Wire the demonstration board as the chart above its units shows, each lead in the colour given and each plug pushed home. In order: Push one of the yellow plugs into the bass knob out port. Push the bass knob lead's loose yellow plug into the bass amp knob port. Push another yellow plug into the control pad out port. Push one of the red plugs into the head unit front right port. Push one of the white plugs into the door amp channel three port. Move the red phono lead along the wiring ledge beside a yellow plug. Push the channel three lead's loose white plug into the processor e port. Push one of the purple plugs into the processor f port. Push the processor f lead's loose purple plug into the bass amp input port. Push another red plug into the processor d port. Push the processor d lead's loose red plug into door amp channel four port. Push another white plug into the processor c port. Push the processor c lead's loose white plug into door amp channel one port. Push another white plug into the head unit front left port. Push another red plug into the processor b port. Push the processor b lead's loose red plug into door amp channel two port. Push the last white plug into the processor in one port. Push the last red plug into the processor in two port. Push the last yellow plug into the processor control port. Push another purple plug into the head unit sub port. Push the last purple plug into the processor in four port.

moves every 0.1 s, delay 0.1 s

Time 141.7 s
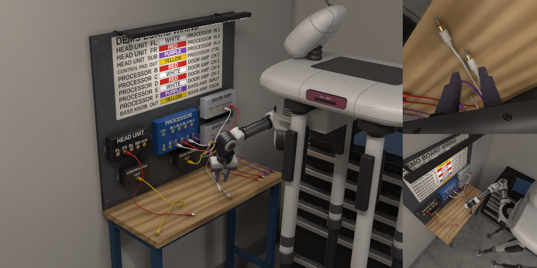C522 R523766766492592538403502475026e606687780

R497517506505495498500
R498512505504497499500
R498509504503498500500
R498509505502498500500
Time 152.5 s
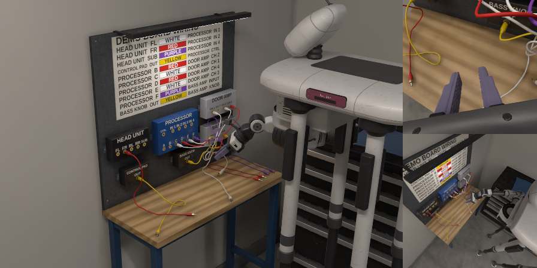C522 R519735766430572500500500600026e649696752

R511496470502454491500e484489520
R510509472503452492500e473498526
R509522476504451492500e467502530
R510531480506452493500e462502530
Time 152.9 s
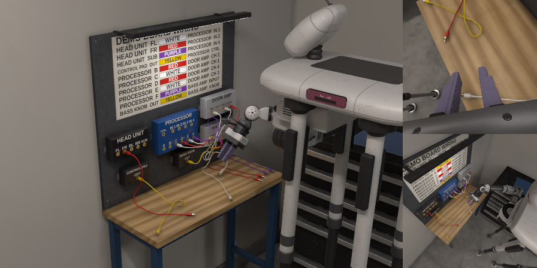C522 R523736756449579466444500583026e644693758

R512539486508452494500e463504527
R514544491509453495500e465506523
R515545497508457497500e468507518
R515542503508462498500e475506513
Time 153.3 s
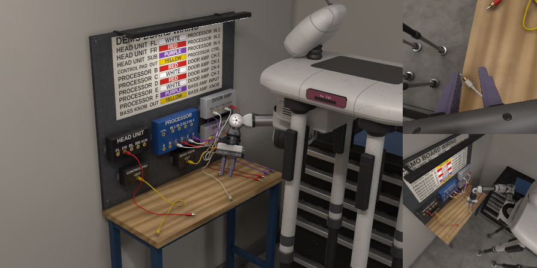C522 R529753751486587453404500529026e628695769

R513533505506471499500e482503509
R509523505504481500500
R504512503503491500500
R501504501501497500500
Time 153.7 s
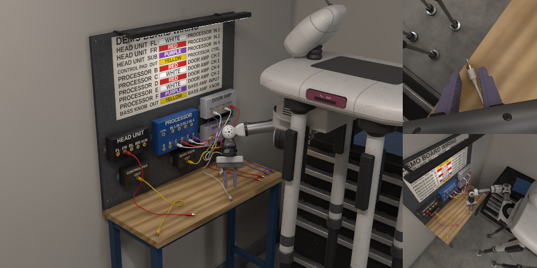C522 R533766752504590457400500492026e620697773

hold
R500500500500500500500
hold
R500504500
R500508500
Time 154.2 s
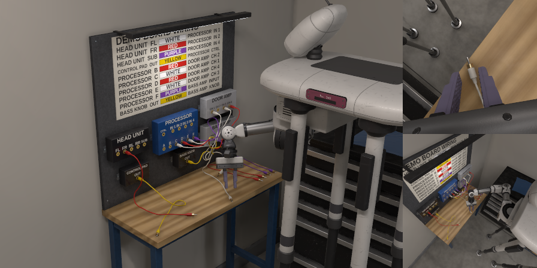C522 R533766752505590458400500490026e620698774

R500514499500501500500
R500518499
R501518499
R500515500501501501500
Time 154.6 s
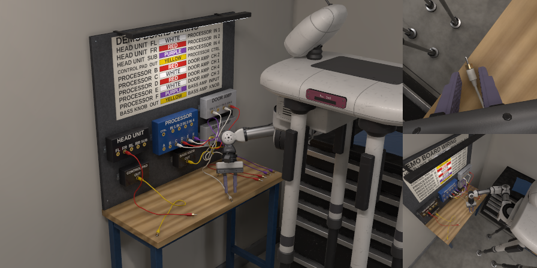C522 R534773752504590458400500491026e620701773

R500512500
R500510500
R500509500e497500501
R500509500e497500501
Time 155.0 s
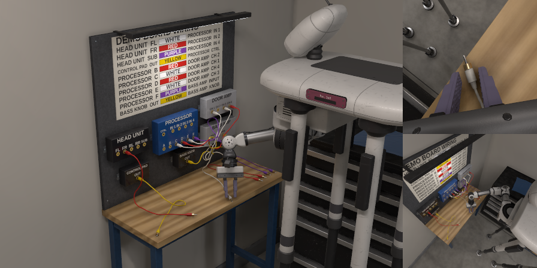C522 R534778752503591458400500492026e620704772

Re499501500
hold
hold
R500503500500500500474
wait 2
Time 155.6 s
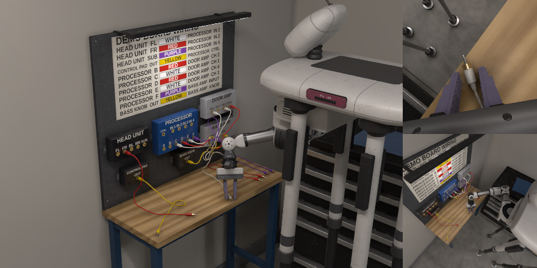C522 R534779752503591458400500492026e619703772

hold
hold
hold
R498498500
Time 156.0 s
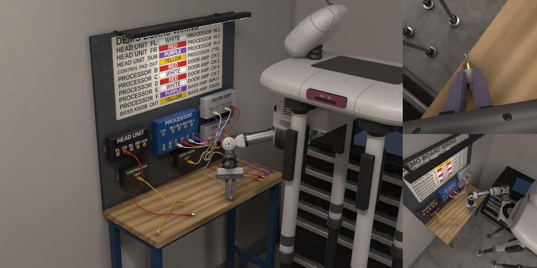C522 R534779752504591458400500492011e619703772

R497489499
R491477497500502500500
R481468493500506500500
R469466489500510500500
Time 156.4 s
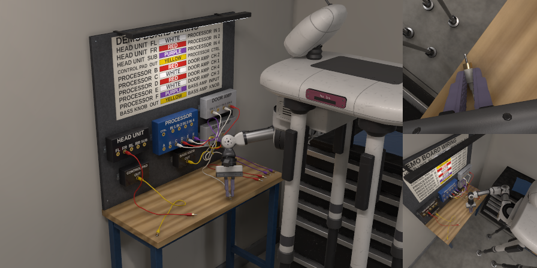C522 R532774752503591458400500493011e619702773

R458468484499514500500e472493512
R451471481499516500500e466494513
R449473479500517500500e462495512
R449475477500516500500e459495511
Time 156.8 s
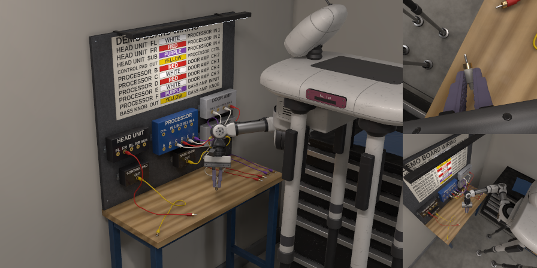C522 R516761746495591458401500511011e608699778

R449477475500514500500e456493510
R449480474500513501500e453493507
R449482472500512501500e451494504
R451485471500510500500e451494502
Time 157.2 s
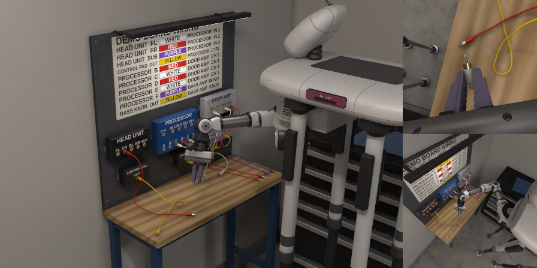C522 R494751736487591460405500532011e589696782

R454487472500509500500e452493499
R460488475500508501500e457494496
R469491479499506501500e468494496
R478494482499504500500e476498496
